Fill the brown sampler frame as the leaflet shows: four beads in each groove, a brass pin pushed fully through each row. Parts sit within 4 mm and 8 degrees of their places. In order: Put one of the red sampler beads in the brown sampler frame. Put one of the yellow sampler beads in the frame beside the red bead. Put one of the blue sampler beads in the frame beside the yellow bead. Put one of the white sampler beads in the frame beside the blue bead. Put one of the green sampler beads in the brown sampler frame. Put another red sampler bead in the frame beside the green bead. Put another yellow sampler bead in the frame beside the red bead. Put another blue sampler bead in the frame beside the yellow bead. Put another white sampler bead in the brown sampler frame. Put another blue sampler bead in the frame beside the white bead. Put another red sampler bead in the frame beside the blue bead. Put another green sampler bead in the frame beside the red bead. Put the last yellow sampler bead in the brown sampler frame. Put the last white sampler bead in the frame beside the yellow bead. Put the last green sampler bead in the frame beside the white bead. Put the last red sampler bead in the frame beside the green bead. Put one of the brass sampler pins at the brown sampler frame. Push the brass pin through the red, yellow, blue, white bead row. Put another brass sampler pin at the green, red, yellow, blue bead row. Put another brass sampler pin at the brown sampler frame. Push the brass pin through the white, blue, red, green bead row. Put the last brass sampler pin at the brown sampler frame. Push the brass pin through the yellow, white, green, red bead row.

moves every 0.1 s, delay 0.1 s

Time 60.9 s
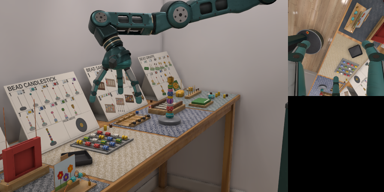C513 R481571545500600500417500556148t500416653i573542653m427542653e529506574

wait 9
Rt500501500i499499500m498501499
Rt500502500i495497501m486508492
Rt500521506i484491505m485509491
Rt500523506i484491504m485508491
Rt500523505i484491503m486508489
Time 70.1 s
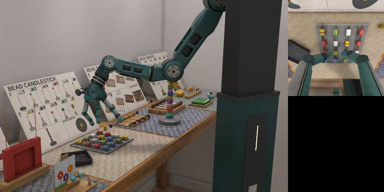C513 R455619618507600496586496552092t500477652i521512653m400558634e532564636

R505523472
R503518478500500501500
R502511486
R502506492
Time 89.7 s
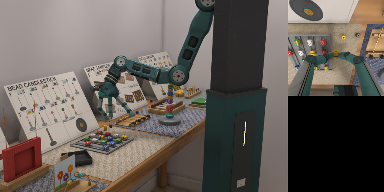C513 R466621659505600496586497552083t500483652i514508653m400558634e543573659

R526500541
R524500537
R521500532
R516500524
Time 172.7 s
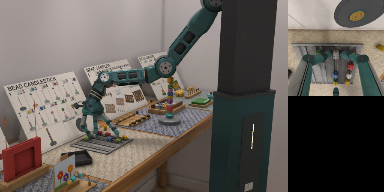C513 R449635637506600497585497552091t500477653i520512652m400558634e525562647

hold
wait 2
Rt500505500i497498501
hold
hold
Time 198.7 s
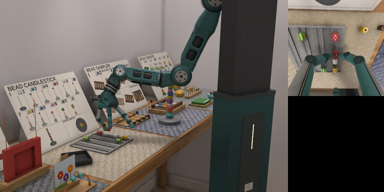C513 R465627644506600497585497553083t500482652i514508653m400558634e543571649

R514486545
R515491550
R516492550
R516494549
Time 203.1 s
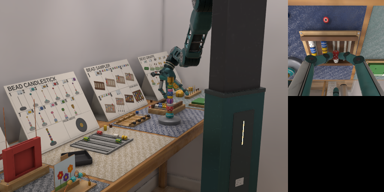C513 R537621762506600496586497552083t500482652i514508653m400558634e559559709

R500508502
R500505502
R500503500
hold
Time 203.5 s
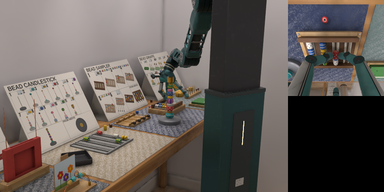C513 R537624763506600496586497552083t500482652i514508653m400558634e559559709

hold
hold
hold
hold
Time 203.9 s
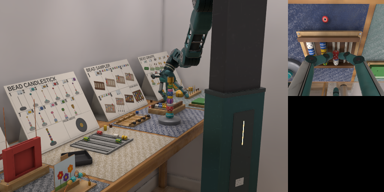C513 R537624763506600496586497552083t500482652i514508653m400558634e559559709

hold
R500504500
R501509500
R500510500
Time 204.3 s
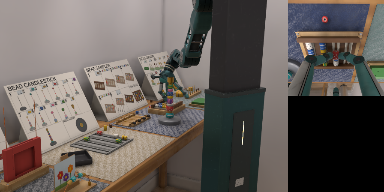C513 R537626763506600496586497552083t500482652i514508653m400558634e559558710

R500509500
R501507500
R502505500
R502503499
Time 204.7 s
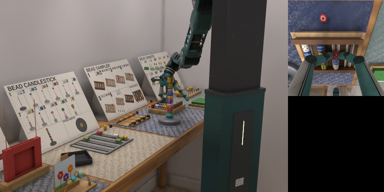C513 R538629763506600496586497552083t500482652i514508653m400558634e559558710

hold
hold
hold
Rt500496499i503502500
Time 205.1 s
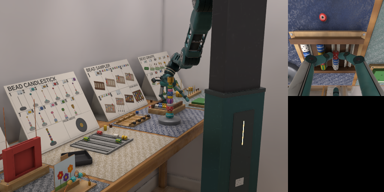C513 R538629763506600496586497552083t500482652i514508653m400558634e560558710

hold
Rt500496499
Rt500495500i503502500
R500500500t500497501i504502500
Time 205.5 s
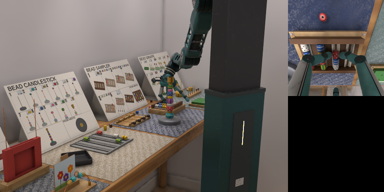C513 R538629762506600496586497552088t500478651i516510653m400558634e560558710

Rt500499501
hold
Rt500501500
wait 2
R500489500
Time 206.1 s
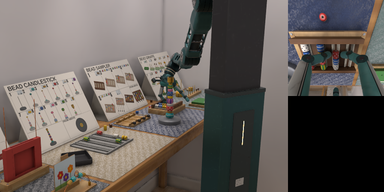C513 R538629762506600496586497552092t500476652i520512653m400558634e560558710

R498478499
R484476494
R469480489
R457484486
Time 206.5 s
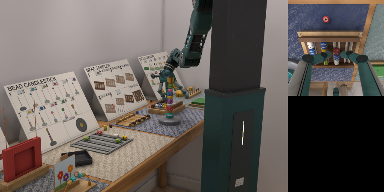C513 R536622762506600496586497552092t500476652i520512653m400558634e559560708

R451487483
R449488481
R450488480
R452487478
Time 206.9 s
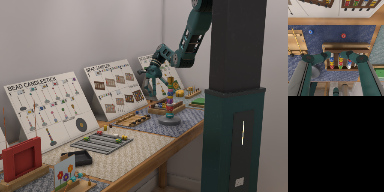C513 R515616755507600496586496552092t500476652i520512653m400558634e550561704

R453487476
R454489472
R456489469
R460490465
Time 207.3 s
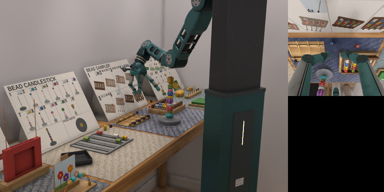C513 R492610743507600496586496552092t500476652i520512653m400558634e539560699

R464491461
R468494457
R472496454
R476500451
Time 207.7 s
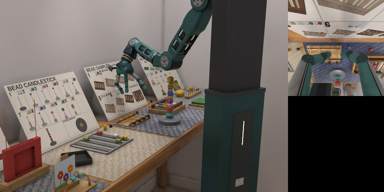C513 R478607728507600497586496552092t500476652i520512653m400558634e534562692

R479503450
R483506449
R485507448
R486509448
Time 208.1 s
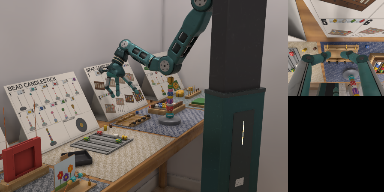C513 R469608706507600497586496552092t500476652i520512653m400558634e533566681

R486509448
R485510448
R485510449
R485511449
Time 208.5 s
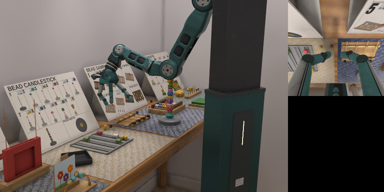C513 R461612681507600497586496552092t500476652i520512653m400558634e533569669

R485511449
R485511448
R485511449
R485511449
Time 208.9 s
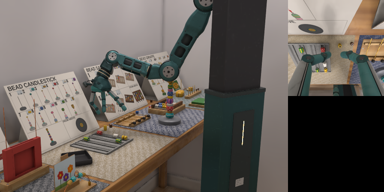C513 R455617661507600497586496552092t500476652i520512653m400558634e531568662

R484511449
R484511449
R485512451
R488514461
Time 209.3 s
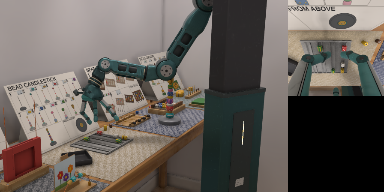C513 R448622639507600497586495552092t500476652i520512653m400558634e525566654

R492516473
R496514487
R498509497
R500504500
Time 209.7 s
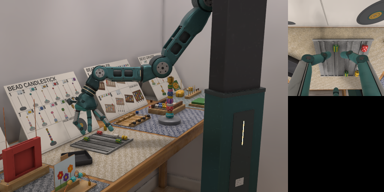C513 R444628626507600497586495551092t500476652i520512653m400558634e520562649

hold
R501500500500500501500
hold
hold
